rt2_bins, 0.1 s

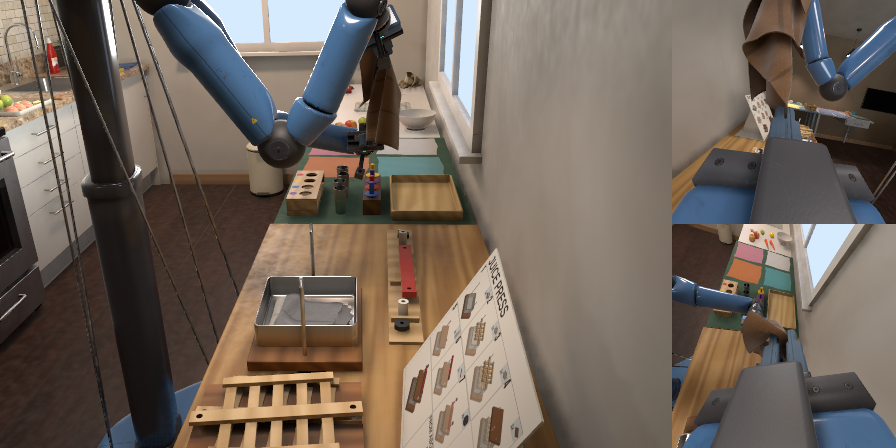R 517 -105 540, 32 80 -51, 90 -9 42, 12. L 498 -15 315, -14 -94 31, -99 14 0, 2. Base. Camera 232 -1426 709, 12 91 -40, 99 -14 -3

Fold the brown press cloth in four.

0 126 121 124 129 129 122 238 130 134 131 138 125 131 254 128 128 128
